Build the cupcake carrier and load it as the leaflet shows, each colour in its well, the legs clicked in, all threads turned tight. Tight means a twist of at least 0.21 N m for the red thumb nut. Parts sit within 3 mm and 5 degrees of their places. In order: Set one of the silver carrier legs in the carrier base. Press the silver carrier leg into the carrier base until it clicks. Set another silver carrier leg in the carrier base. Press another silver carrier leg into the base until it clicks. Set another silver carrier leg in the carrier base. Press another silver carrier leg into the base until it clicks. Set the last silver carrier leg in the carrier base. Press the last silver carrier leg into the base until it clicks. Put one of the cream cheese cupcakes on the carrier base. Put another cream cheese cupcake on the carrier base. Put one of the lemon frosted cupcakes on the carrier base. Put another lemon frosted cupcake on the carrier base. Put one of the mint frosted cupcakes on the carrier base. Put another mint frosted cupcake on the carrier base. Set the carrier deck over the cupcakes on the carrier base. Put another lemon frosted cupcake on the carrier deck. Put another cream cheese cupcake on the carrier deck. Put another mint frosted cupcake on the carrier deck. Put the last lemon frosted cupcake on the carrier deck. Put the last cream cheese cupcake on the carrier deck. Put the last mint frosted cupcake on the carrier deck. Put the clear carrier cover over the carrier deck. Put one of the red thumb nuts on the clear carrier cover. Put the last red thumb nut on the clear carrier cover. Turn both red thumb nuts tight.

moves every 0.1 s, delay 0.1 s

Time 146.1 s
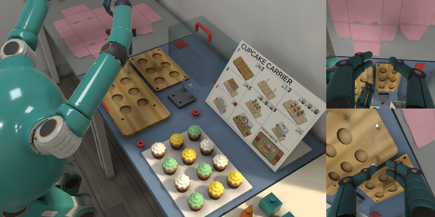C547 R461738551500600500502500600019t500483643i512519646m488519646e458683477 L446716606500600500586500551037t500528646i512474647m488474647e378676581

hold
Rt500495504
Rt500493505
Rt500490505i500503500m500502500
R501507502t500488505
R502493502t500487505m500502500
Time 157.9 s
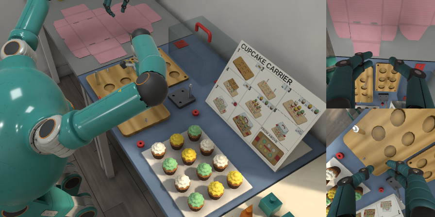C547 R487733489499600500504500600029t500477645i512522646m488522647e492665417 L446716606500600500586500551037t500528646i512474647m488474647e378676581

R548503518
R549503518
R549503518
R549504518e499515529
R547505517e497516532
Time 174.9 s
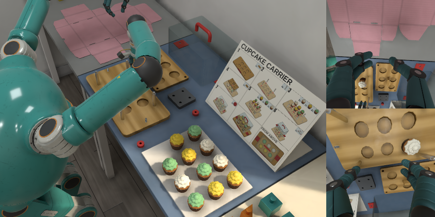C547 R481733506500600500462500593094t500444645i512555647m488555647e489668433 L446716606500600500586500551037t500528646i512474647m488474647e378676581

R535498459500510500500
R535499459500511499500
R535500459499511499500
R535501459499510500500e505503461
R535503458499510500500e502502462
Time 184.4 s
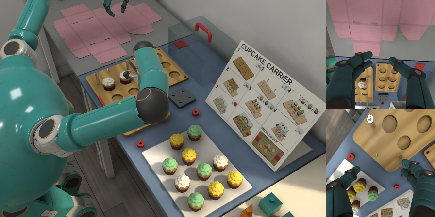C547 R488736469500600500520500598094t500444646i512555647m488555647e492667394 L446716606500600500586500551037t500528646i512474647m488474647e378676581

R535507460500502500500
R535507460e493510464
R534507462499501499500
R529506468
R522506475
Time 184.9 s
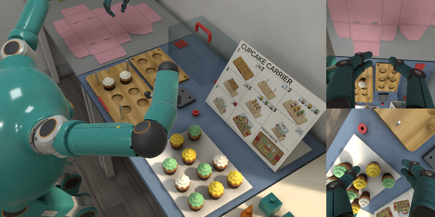C547 R506740448500600500522500598094t500444646i512555647m488555647e489674375 L446716606500600500586500551037t500528646i512474647m488474647e378676581

R512503486
R504501496
hold
hold
R500515499t500505500i500496500m500497500
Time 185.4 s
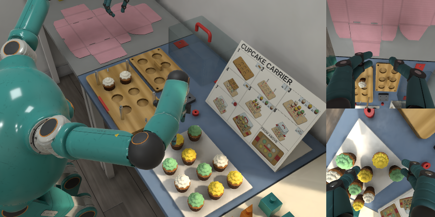C547 R511741443500600500522500598094t500444646i512555647m488555647e489675373 L446716606500600500586500551037t500528646i512474647m488474647e378676581

R500529498t500513500i500489500m500489500
R501534499i500488500m500489500
R500529500i500488500m500489500
R500520500t500504500i500488500m500488500e502502503
R500510500t500503500i500488500m500488500
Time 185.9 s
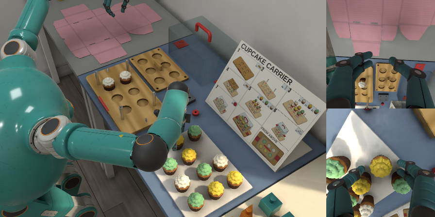C547 R511755442500600499522501598069t500456646i512542647m488543647e491679374 L446716606500600500586500551037t500528646i512474647m488474647e378676581

Rt500505500i500488500m500488500
Rt500510500i500490500m500489500
Rt500512500i500495500m500494500
R500497500t500512500i500496500m500495500
R498483502500501500500t500501499i500497499m500497499
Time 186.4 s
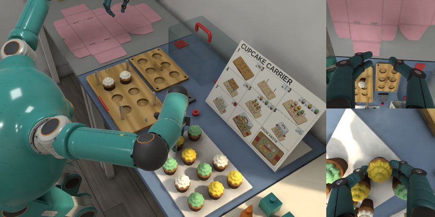C547 R511757442500600500522500598047t500465646i512529647m488529647e491679374 L446716606500600500586500551037t500528646i512474647m488474647e378676581

R494470507t500502499i500494498m500494498
R482470519500501500500
R470479531500501500500t500506499i500494499m500493499
R464486538500502500500e506484531
R462489540m500495500e505483536
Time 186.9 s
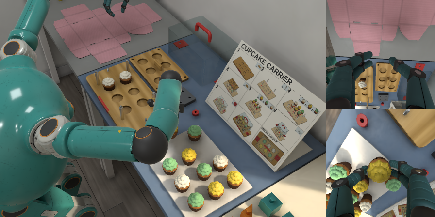C547 R502744452500600500524500597045t500465646i512526646m488527646e492673382 L446716606500600500586500551037t500528646i512474647m488474647e378676581

R461490540500502501500m500496499e504485539
R462491539500502501500e502486542
R462490539501502501500e500487542
R462490539501502501500e497487544
R462491539500502501500e494487546
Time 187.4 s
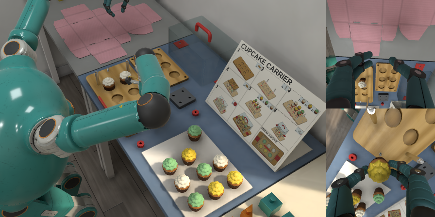C547 R481739474500600500528500596043t500465645i512525646m488526646e492665405 L446716606500600500586500551037t500528646i512474647m488474647e378676581

R462493540500502500500e491489547
R462502539501502500500e490494547
R463512538501502501500e489499548
R464518537e488503548
R467524533500502501500e487507546
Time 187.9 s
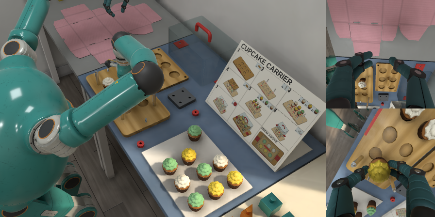C547 R461740495500600500532500595043t500466645i512525646m488526646e487662432 L446716606500600500586500551037t500528646i512474647m488474647e378676581

R475526525
R485525515
R493515506
R498505502
Rt500506499m500495500
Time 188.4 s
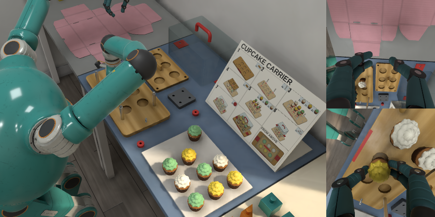C547 R452751505500600499533501594042t500466645i512525646m488526646e483666444 L446716606500600500586500551037t500528646i512474647m488474647e378676581

hold
R500500500
R499504501
R498508502
R499510501
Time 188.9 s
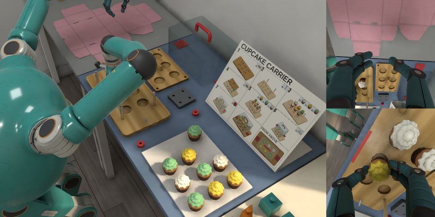C547 R452752505500600500533500594041t500467645i512525646m488525647e484667445 L446716606500600500586500551037t500528646i512474647m488474647e378676581

R499509501
R500507500501500500500
R500504500
hold
hold
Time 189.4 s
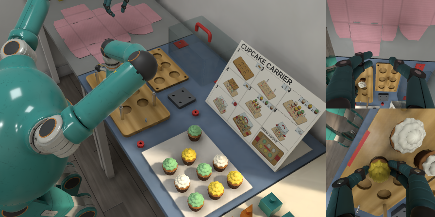C547 R451756506500600500533500594041t500467645i512525646m488525647e484669446 L446716606500600500586500551037t500528646i512474647m488474647e378676581

R500501500t500502500i500498500m500498499
R500502500t500499500i500499500m500500501
Rt500498500i500502500m500502500
Rt500497500i500503500m500503500
R500499500t500496500i500505500m500504500
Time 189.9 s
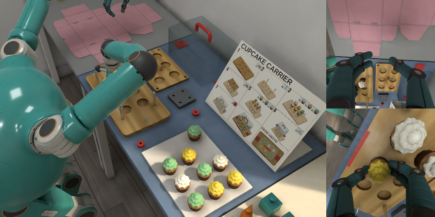C547 R451756506500600500533500594044t500466645i512526646m488526647e484669446 L446716606500600500586500551037t500528646i512474647m488474647e378676581

R500495500t500493500i500511500m500512500
R501482500t500485500i500518500m500519499
R502468498t500479500i500524500m500524499e496483489
R507460491t500485500i500519500m500518499
R515459483t500493500
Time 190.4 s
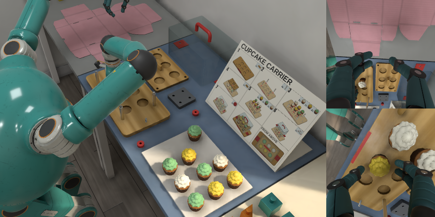C547 R452746505500600501533499594084t500447646i512548647m488548647e483663440 L446716606500600500586500551037t500528646i512474647m488474647e378676581

R525468473t500499500
R532479465499501499500e511492455
R535489461e511497453
R536495460e512503452
R537500460e511508452
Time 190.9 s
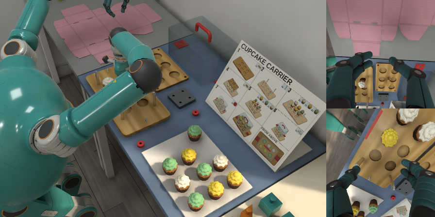C547 R467734488500600501534499594094t500444646i512555647m488555646e489660416 L446716606500600500586500551037t500528646i512474647m488474647e378676581

R537503460e508510453
R536506460e505512454
R536505460e502512455
R536505460499501499500e499513456
R536505459e496513458
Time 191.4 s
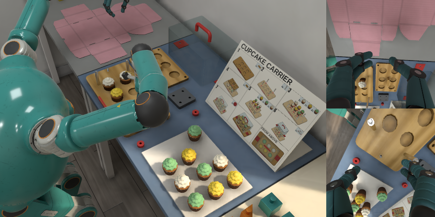C547 R486736466500600501534500594094t500444646i512555647m488555646e491667390 L446716606500600500586500551037t500528646i512474647m488474647e378676581

R536505459e494514460
R537505460e493514464
R536505460e492515466
R536505460500501499500e490512470
R536505459
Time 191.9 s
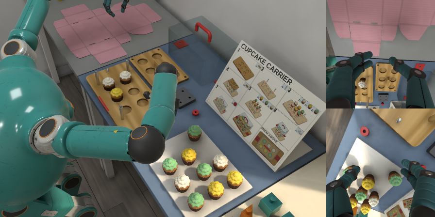C547 R505739443500600501534500594094t500444646i512555647m488555646e487675370 L446716606500600500586500551037t500528646i512474647m488474647e378676581

R535504461
R529505466499501500500
R522505475
R512502487
R504500496
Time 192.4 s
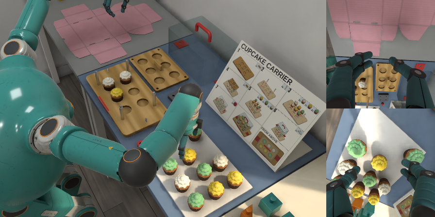C547 R521741426500600501536500593094t500444646i512555647m488555646e483679362 L446716606500600500586500551037t500528646i512474647m488474647e378676581

hold
hold
R499515500t500511500i500492500m500491500
R499530500t500514500i500488500m500487500
R500534499i500488500m500487500
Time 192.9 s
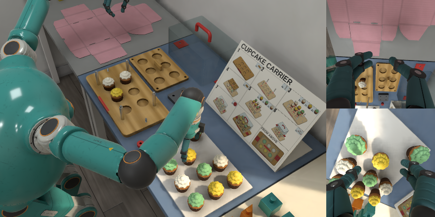C547 R521748425500600500536500593079t500452646i512548647m488548646e484680362 L446716606500600500586500551037t500528646i512474647m488474647e378676581

R500529500i500488500m500488500
R500520500i500488500m500488500
R500510500t500503500i500488500m500488500
R500503500t500507500i500488500m500489500
Rt500511500i500495500m500495500
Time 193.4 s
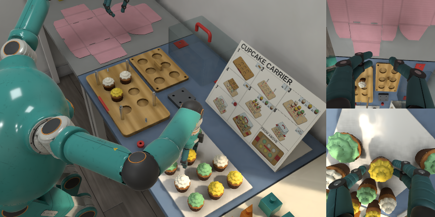C547 R521757425500600500536500593054t500460646i512531647m488530647e485682362 L446716606500600500586500551037t500528646i512474647m488474647e378676581

Rt500512500i500495500m500495500
R500497500t500501500i500498500m500498500
R499484502t500502499i500494499m500494499e498493501
R496470507
R487469521t500506499i500493499m500493499
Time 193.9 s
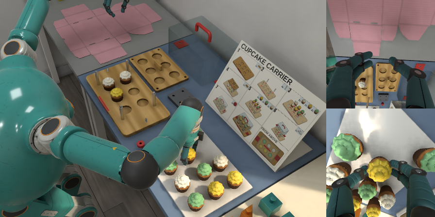C547 R520750426500600501536500593047t500464646i512527647m488527647e484680362 L446716606500600500586500551037t500528646i512474647m488474647e378676581

R479477535i500495499m500495499
R474483543t500507499
R473486546e511484532
R472488546
R472488545
